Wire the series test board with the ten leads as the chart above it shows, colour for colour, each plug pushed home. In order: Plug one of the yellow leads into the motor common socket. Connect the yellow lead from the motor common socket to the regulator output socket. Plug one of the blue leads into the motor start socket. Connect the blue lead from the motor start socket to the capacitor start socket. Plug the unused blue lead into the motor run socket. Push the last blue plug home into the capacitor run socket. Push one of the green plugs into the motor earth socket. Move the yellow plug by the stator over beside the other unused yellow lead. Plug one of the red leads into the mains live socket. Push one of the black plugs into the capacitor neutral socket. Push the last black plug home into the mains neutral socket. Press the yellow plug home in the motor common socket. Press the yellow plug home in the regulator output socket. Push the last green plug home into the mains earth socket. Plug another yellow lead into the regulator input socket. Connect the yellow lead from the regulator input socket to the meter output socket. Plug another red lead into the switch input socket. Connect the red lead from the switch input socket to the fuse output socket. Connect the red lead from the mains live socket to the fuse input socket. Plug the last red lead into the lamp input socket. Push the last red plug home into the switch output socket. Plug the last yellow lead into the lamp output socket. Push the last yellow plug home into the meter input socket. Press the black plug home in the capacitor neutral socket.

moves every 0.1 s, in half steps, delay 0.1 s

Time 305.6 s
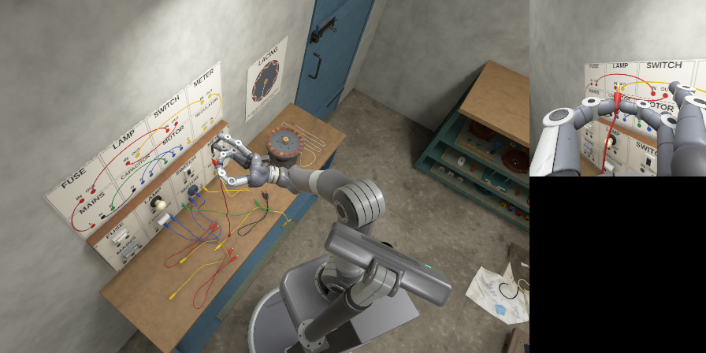C558 R481741407403476502502500600004t500484660i530593677m500512661r470593677e573684346

Ri500501500
hold
hold
hold
hold
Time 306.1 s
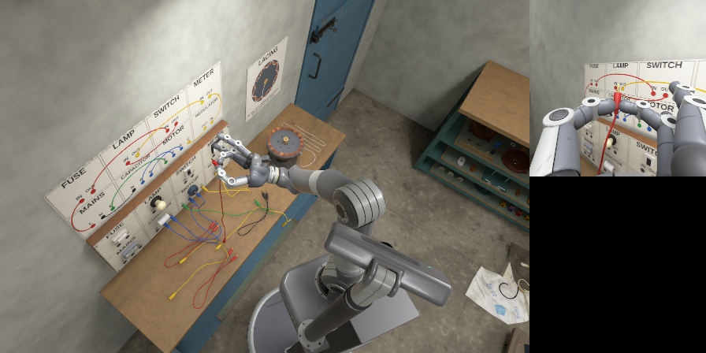C558 R481741407403476502502500600004t500484660i530594677m500512661r470594677e573684346

hold
hold
hold
hold
hold
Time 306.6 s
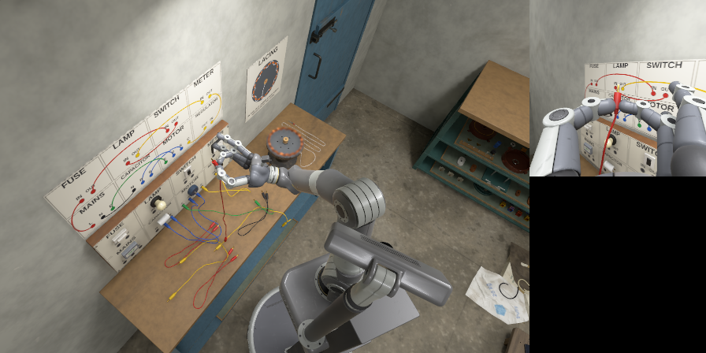C558 R481741407403476502502500600004t500484660i530594677m500512661r470594677e573684346

hold
hold
R499498498
R499498496
R497500493
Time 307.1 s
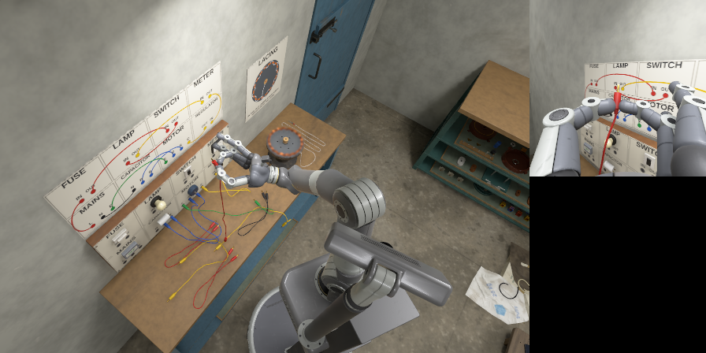C558 R481741407403476502502500600004t500484660i530594677m500512661r470594677e574684346

R493500488
R489500483499498498500
R488498479499498496500
R486496475500498489500
R485496472500498485500
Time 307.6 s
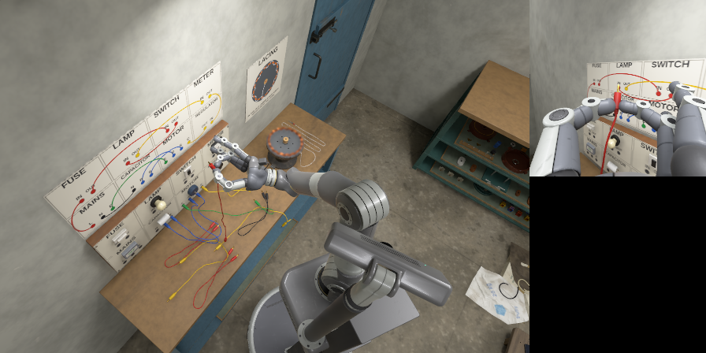C558 R479741403403477501501500600004t500484660i530594677m500512661r470594677e576683344

R482496464499496481500t500511493i500501499m500484490r500501499
R478496461500496478500t500513492m500481488
R477496458501496480500t500514491m500479486
R475496454500496483500t500515489m500477484
R471498447500496485500t500517488m500475482
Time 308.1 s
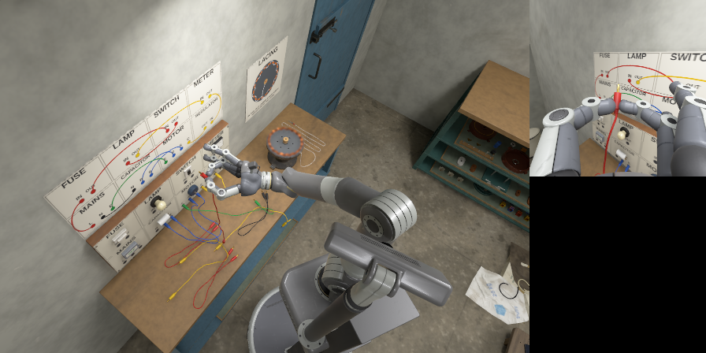C558 R473741393400494497497500600004t500484660i530594676m500512661r470594676e590682337

R466498440501496487500t500518488m500474481
R464498435500496489500
R461498429501494491500
R458498426502492495500
R458498426501494497500
